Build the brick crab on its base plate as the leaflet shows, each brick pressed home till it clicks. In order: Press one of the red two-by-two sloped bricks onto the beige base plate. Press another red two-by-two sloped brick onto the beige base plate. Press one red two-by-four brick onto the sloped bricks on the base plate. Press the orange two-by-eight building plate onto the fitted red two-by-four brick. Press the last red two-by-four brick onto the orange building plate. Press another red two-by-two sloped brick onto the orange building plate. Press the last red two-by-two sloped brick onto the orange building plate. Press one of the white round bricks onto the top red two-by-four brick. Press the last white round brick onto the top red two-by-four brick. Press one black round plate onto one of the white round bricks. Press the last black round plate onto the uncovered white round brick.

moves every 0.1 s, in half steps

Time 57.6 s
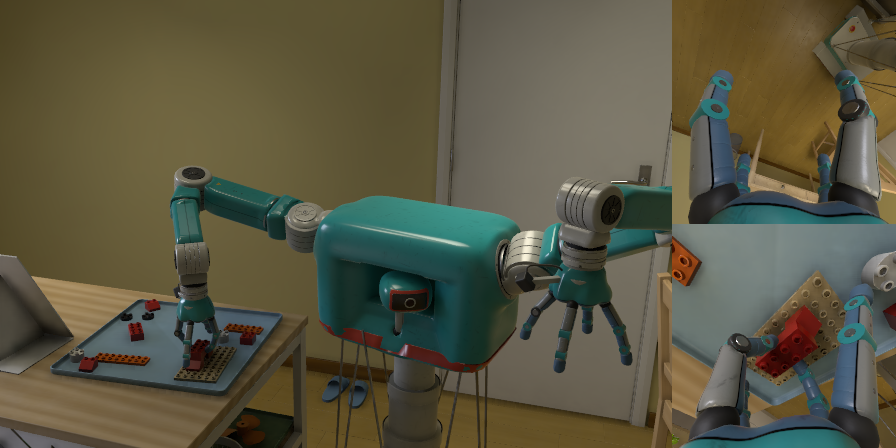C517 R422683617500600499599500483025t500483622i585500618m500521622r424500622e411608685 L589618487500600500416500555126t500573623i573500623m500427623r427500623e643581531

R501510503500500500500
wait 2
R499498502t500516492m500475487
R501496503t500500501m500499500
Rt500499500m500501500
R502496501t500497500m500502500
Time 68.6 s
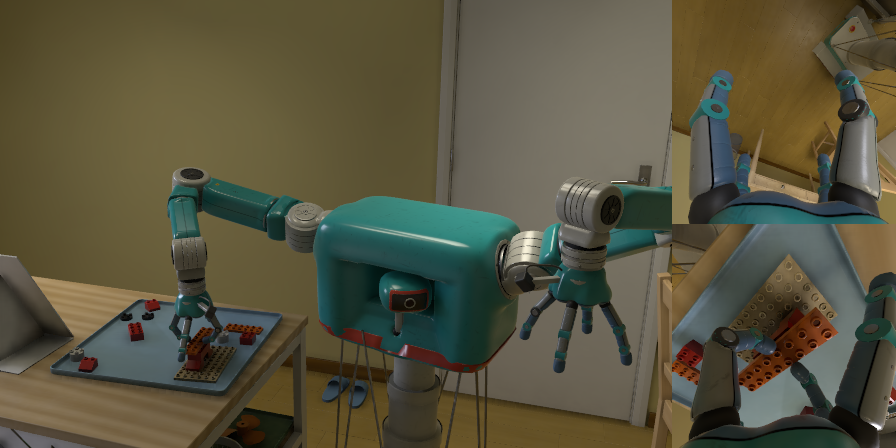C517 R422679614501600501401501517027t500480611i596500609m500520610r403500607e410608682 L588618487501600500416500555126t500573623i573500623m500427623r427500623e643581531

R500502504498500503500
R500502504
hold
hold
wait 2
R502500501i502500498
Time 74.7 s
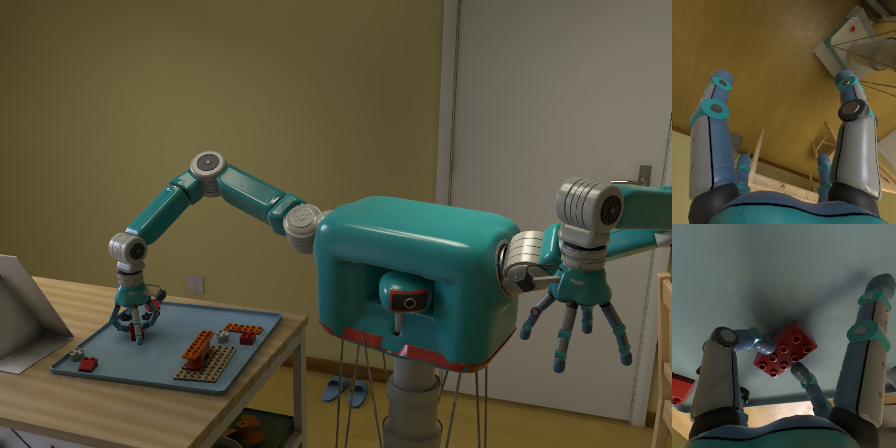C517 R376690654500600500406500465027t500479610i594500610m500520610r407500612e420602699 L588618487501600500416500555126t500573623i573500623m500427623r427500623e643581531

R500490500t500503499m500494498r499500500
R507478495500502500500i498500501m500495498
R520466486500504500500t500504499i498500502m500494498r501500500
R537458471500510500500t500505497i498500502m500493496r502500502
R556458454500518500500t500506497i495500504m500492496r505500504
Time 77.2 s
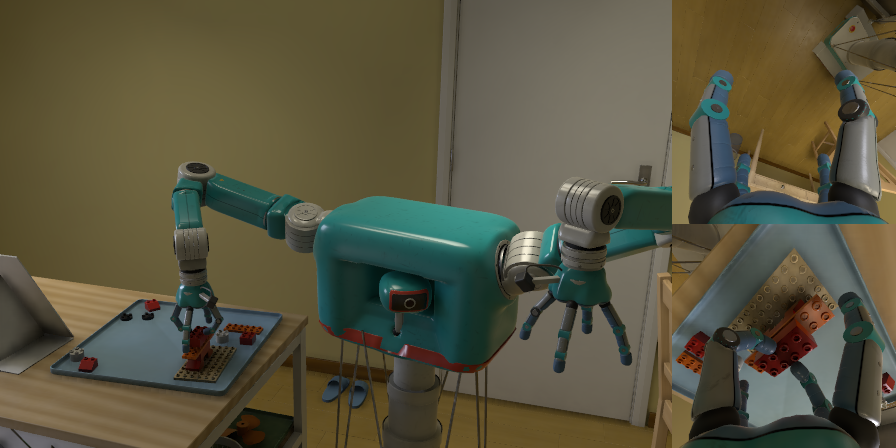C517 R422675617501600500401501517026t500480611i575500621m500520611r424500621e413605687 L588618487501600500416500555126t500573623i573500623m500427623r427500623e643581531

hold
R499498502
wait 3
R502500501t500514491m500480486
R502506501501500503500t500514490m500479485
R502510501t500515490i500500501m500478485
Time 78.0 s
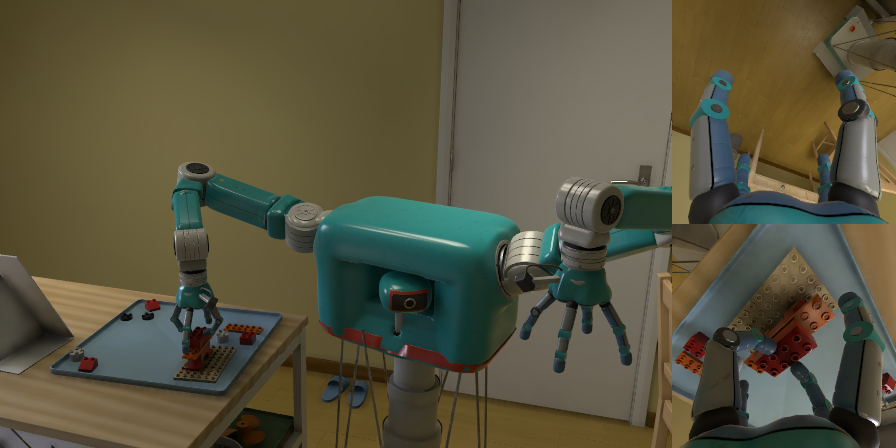C517 R422676617500600500401500517026t500480611i575500621m500520611r424500621e413605686 L588618487501600500416500555126t500573623i573500623m500427623r427500623e643581531

R502512501
R501516503
R501520503
R501522503501500498500t500516489m500476482
R500520504t500517489m500474481
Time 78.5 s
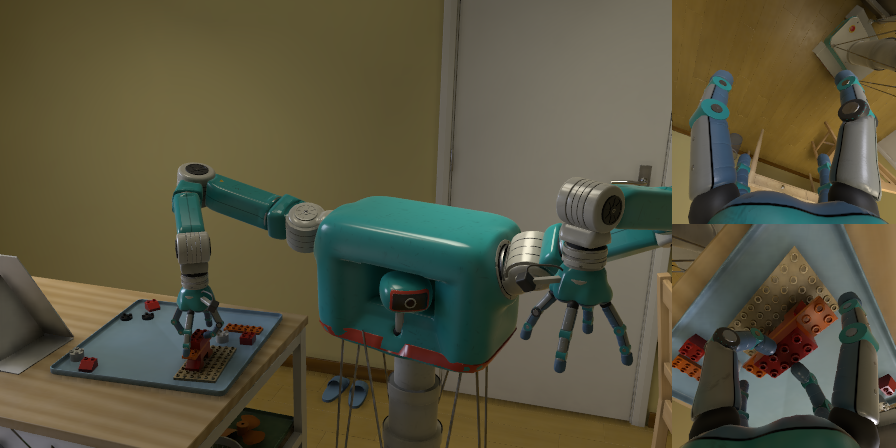C517 R422677617499600500401499517027t500480610i576500622m500520611r424500621e412606686 L589618487500600500416500555126t500573623i573500623m500427623r427500623e643581531

R500522504t500518488m500472479
Rt500519487m500471477
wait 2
R499498502t500511494m500483490
R498496503t500500501m500499500
R499496502t500498499m500501500
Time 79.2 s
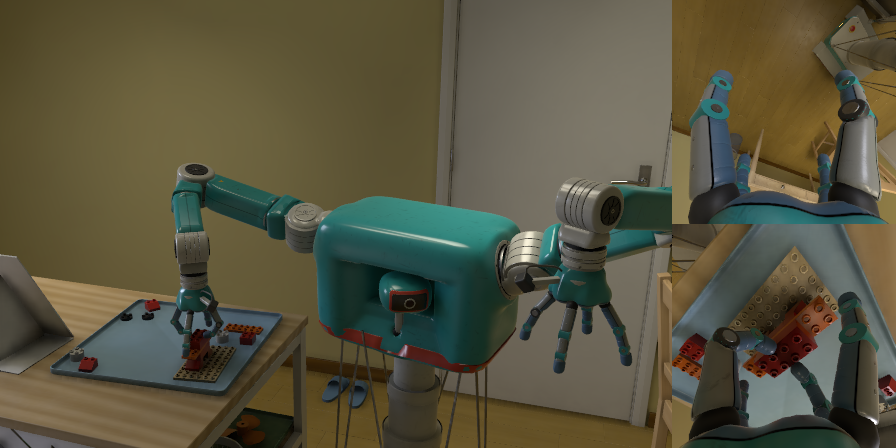C517 R422677617500600500401500517027t500480611i576500622m500520611r424500621e412606686 L588618487501600500416500555126t500573623i573500623m500427623r427500623e643581531

Rt500497500m500503500
R501490503t500495499m500505500
R500482504t500495500i506500497m500506500r494500497
R489466519500498500500t500496500i512500493m500505500r487500493
R478456538500494500500t500497501r486500492
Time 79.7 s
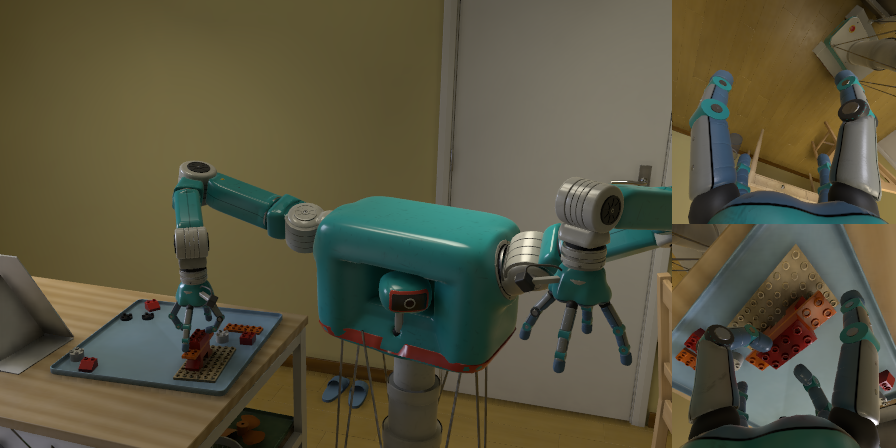C517 R421673619500600500401500516038t500474610i580500620m500525611r420500619e414604689 L588618487501600500416500555126t500573623i573500623m500427623r427500623e643581531

R464466564500486500500i511500493r489500493
R450484584500476500500i511500492m500501501r491500493
R445498593500472500500i509500493r493500494
R445506593500472500500
R447512594500472500500
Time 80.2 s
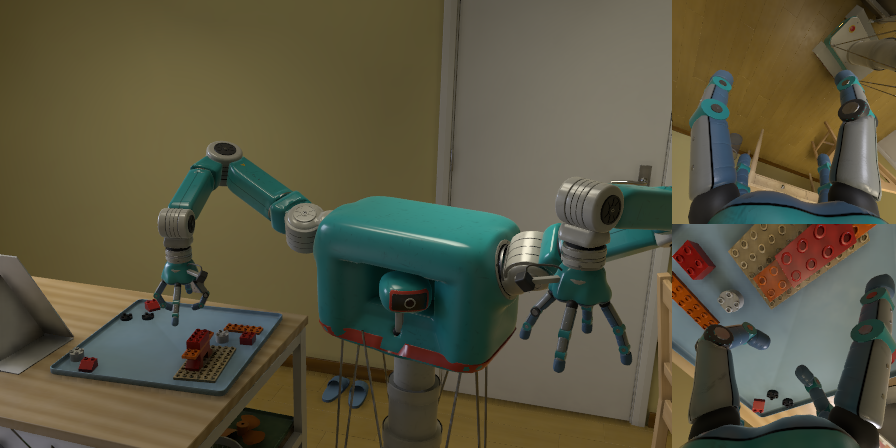C517 R409670641500600500400500496042t500473611i594500610m500527611r406500610e429595706 L588618487501600500416500555126t500573623i573500623m500427623r427500623e643581531

R445514593500472500500e546486537
R445514593500470500500i501500499
R445512593500470500500
R447512594502472501500
R448514592502472501500
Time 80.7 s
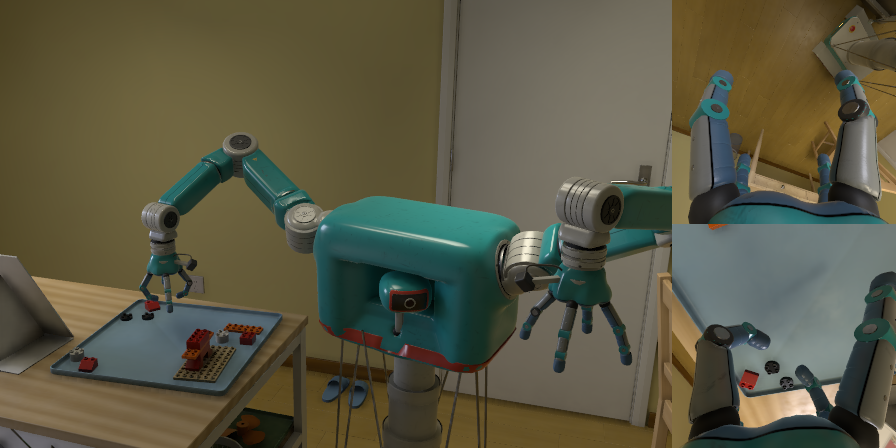C517 R394674666500600500405500470042t500473611i596500609m500527612r404500609e439592714 L588618487500600500416500555126t500573623i573500623m500427623r427500623e643581531

R446514591500470500500
R446514591500470500500e504510509
R448514588500472500500
R455514580502474501500
R466514561502480501500
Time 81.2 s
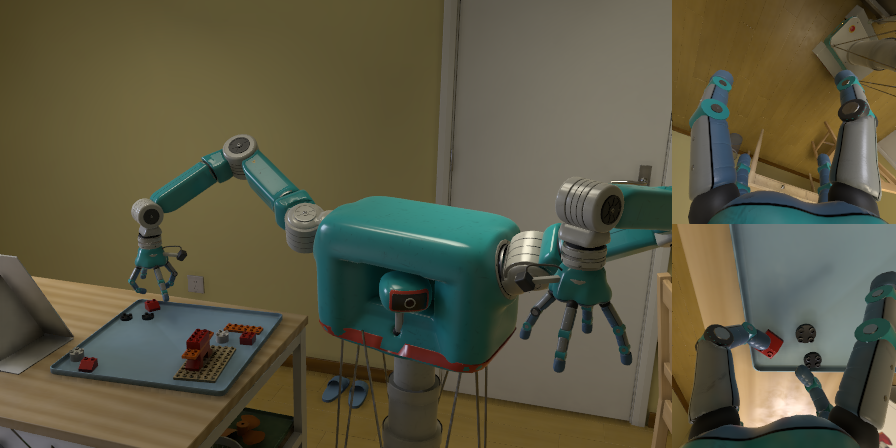C517 R380678690501600500416501446042t500473611i596500609m500527612r404500609e439594715 L588618487500600500416500555126t500573623i573500623m500427623r427500623e643581531

R476512542500488500500
R488506521
R496500507501498503500
hold
R500498500500500500500
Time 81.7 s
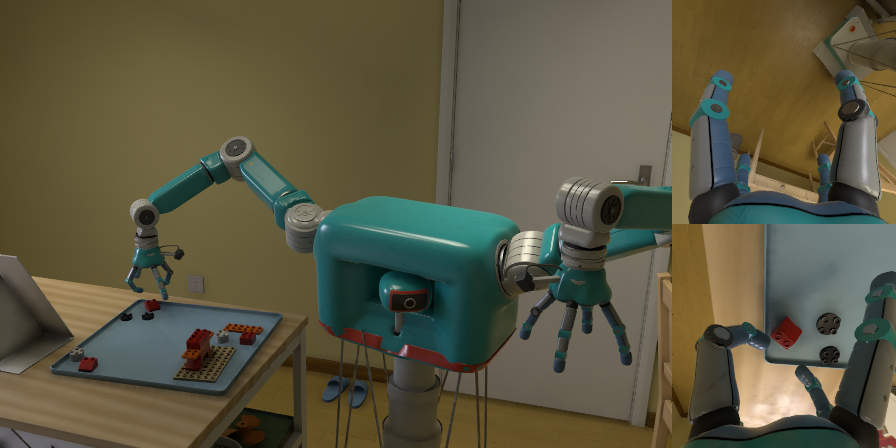C517 R377680696500600500419500441042t500473611i596500609m500527612r404500609e438595715 L588618487500600500416500555126t500573623i573500623m500427623r427500623e643581531

R500498500
hold
hold
R501520498
R502542497
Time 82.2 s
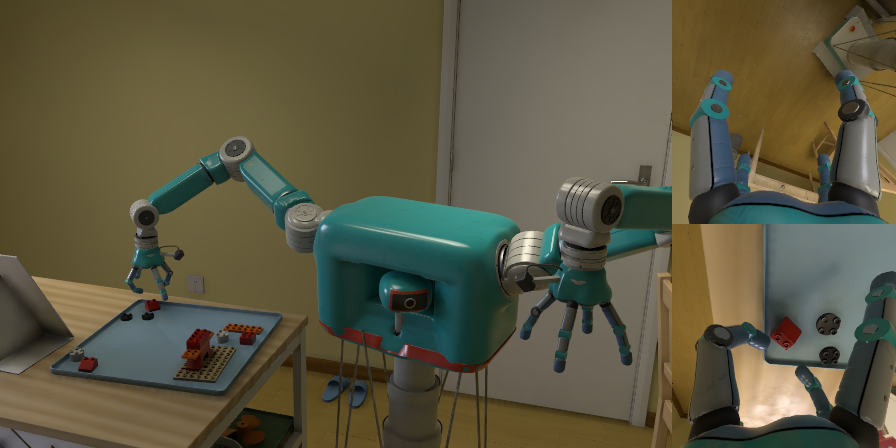C517 R377682695500600500419500441042t500473611i596500609m500527612r404500609e437595714 L589618487500600500416500555126t500573623i573500623m500427623r427500623e643581531

R501546498
R500536500
R502520501
R502506501499500502500
R502498501
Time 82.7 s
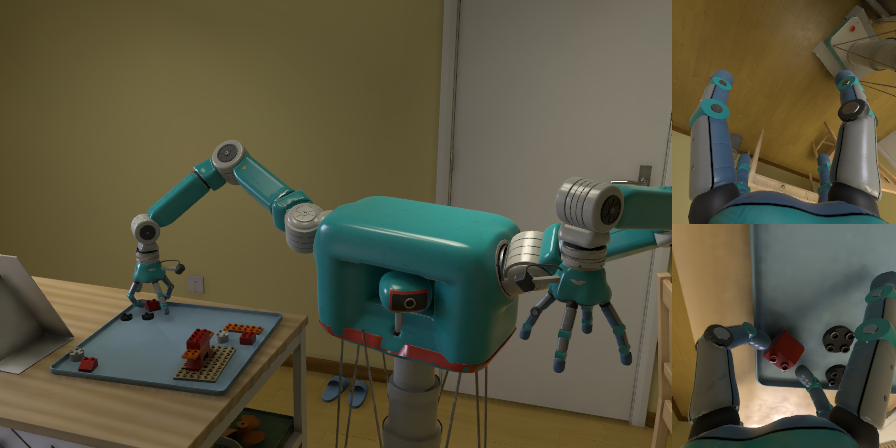C517 R377690695500600500419500441042t500473611i596500609m500527612r404500609e434597712 L588618487501600500416500555126t500573623i573500623m500427623r427500623e643581531

hold
hold
hold
Rt500509500m500491499r499500500
Rt500502500m500497499
Rt500505498i497500503m500492496r502500502
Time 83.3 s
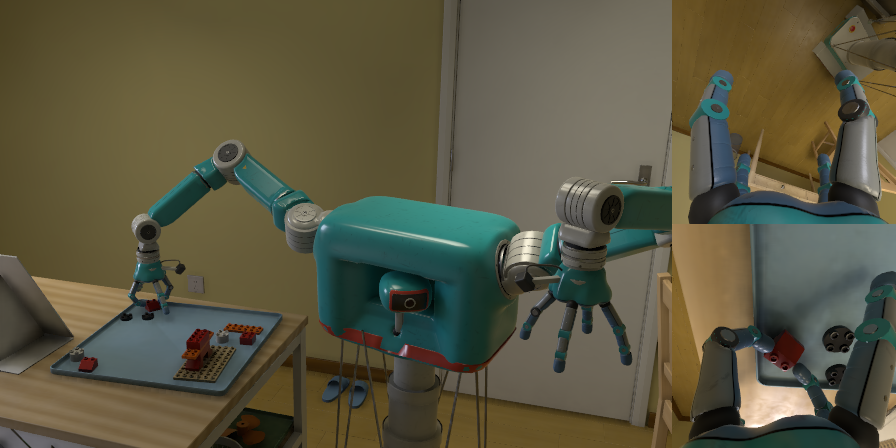C517 R377690695500600500419500441033t500477611i596500609m500523611r403500608e434597712 L588618487500600500416500555126t500573623i573500623m500427623r427500623e643581531

Rt500503500i501500500m500495500r501500501
Rt500503500m500496501
Rt500502501i501500499m500497502r499500499
Rt500501498m500497498r501500500
Ri499500501m500496497r502500502
R502498501t500504498i498500502m500494497r505500504
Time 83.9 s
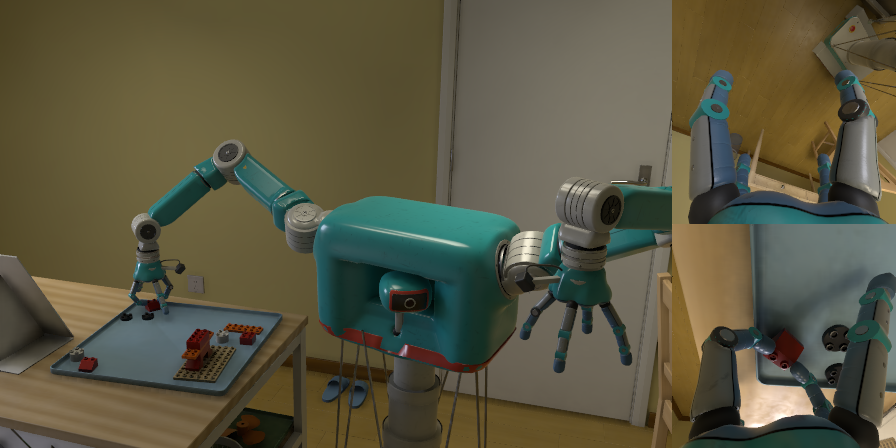C517 R377690695500600500419500441027t500479610i595500610m500519610r405500610e434597712 L588618487501600500416500555126t500573623i573500623m500427623r427500623e643581531

R502492501r504500503
R504478493500496500500i498500502r504500503
R511460476500488500500t500505498i498500502m500494497r504500503
R522454453500470500500i497500502m500492496r504500503
R535460426500446500500t500506497i497500502m500491495r505500503
